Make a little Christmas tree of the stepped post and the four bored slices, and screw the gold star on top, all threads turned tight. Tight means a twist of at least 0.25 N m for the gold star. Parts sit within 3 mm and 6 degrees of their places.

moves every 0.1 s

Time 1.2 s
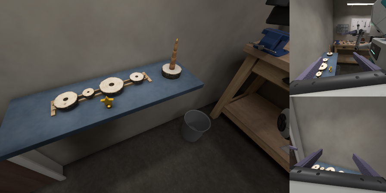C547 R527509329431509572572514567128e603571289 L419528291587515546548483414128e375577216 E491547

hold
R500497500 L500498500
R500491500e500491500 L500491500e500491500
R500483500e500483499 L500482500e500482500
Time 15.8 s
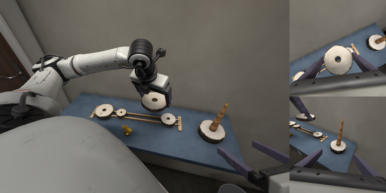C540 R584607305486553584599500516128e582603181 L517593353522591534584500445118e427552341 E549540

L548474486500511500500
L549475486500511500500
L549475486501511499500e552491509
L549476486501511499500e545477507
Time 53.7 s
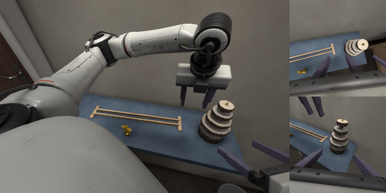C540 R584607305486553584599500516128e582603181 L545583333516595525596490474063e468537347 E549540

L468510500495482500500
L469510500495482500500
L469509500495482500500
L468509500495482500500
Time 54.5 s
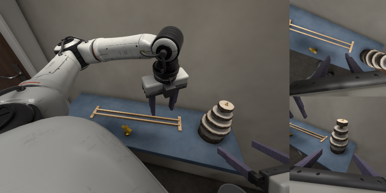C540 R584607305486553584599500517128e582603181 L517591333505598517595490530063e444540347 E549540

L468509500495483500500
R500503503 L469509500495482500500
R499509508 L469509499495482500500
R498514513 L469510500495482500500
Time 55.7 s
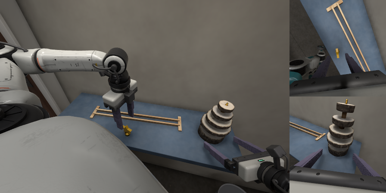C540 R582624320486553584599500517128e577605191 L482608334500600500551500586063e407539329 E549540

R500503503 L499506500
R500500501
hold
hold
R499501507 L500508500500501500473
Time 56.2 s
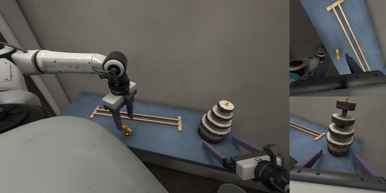C540 R581624321486553584599500516128e577605192 L481610334500600500551500586063e406539328 E549540

R497502515 L499517500
R496503520 L499521501500501500500
R496503521 L500521501500501500500
R497503520 L500520500
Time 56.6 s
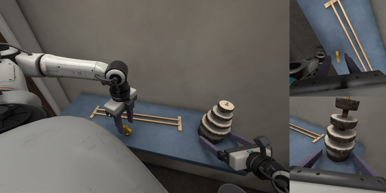C540 R580625329486553584599500517128e576604200 L481618334500600500553500585045e407539329 E549540

R497504519 L500519500
R497502517 L500516500
R497502513 L500512500
R499501507500500499500 L500507500
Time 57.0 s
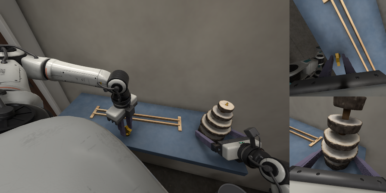C540 R579627336486553584599500517128e574602206 L481625334500600500553500585036e408540330 E549540

hold
hold
hold
R500501500500500500460 L500500500500500500464
R500500500500500500460
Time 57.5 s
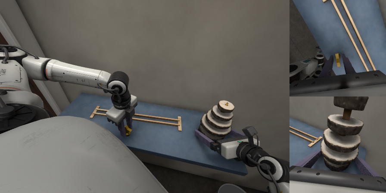C540 R579627336486553584599500517128e574602207 L481626334500600500553500585036e408540330 E549540

R500500500500500500460
hold
R500500500500500500460
R500500500500500500490
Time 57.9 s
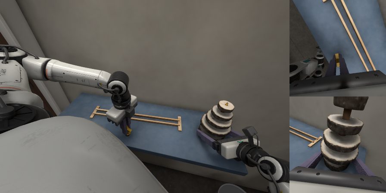C540 R579627336486553584599500517109e574602207 L481626334500600500553500585012e408540330 E549540

R500500500500500500490 L500499500
R500500500500500500490
L500493500
L501483500
L504476500500501500500
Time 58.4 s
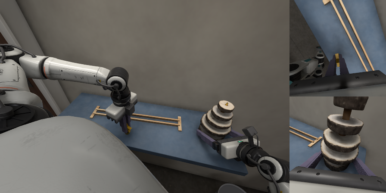C540 R579627336486553584599500517109e574602207 L481621334500600500553500585012e408540329 E549540

L509473500500502500500
L518474499499504500500
L527477499499506501500
L536478499500508500500
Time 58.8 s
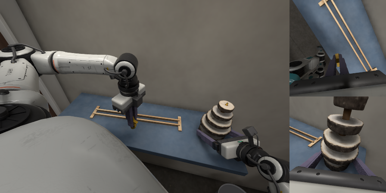C540 R579627336486553584599500517109e574602207 L491610333500600500559500581012e414541334 E549540

L544478499500510500500
L548477498500511500500e552502526
L550476498500512500500e554497522
Re498500501 L550475499501512499500e554498516
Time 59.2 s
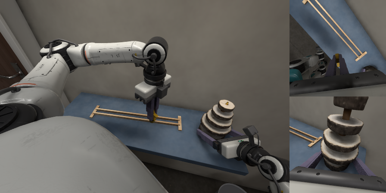C540 R579626336486553584599500517109e574602207 L512598332499600500572501569012e436542345 E549540

L549476499500511499500e555497511
L549477499500511499500
L549477498501511499500
Re500500499 L549476498501511500500e550481499
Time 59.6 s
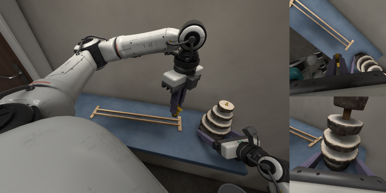C540 R579627336486553584599500517109e574602207 L534589331500600500583501556012e460540348 E549540

L549476499500511500500e547477495
L549476499500511499500e546473490
L549477499500512499500e543477487
L550476499501511499500e544476482
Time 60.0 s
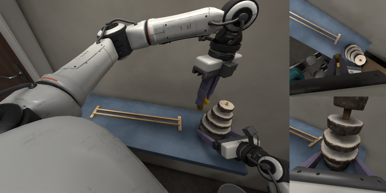C540 R579627336486553584599500517109e574602207 L555578331499600499591502540012e481530344 E549540

L550477498501510499500e545475477
L546480499501509499500e541481475
L540484500500508498500
L532490500500506498500
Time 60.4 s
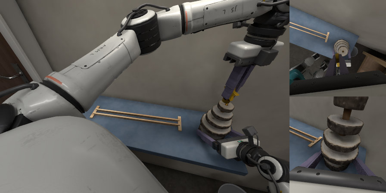C540 R579627337486553584599500517109e574602207 L574569330499600499596501528012e500521333 E549540

L523495500
L515501500
L508507501
L503509501500500500500
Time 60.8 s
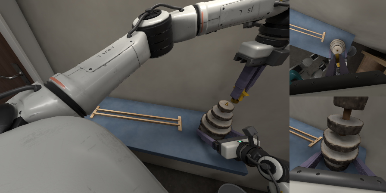C540 R579627336486553584599500517109e574602207 L580571330500600500596500527012e507521327 E549540

L501506501
L500503500
hold
L500501500
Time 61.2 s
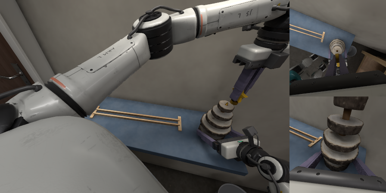C540 R579627336486553584599500517109e574602207 L580572330500600500596500527012e507522327 E549540

L500501500
hold
hold
L498500506
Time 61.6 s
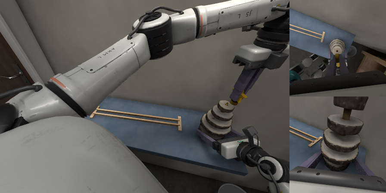C540 R579627336486553584599500517109e574602207 L580572330500600500596500527012e507522328 E549540

L496501511
L497503511
L498505507
L499506503
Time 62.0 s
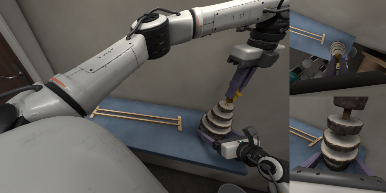C540 R579627336486553584599500517109e574602207 L579574334500600500596500527012e506522329 E549540

L500506500
L500506500
L500506500
L500505500
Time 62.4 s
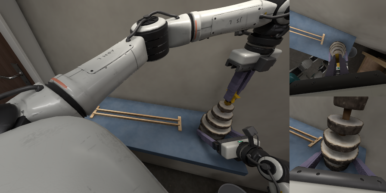C540 R579627336486553584599500517109e574602207 L579577334500600500596500527012e506524329 E549540

L500505500
hold
hold
L500501500500514500500
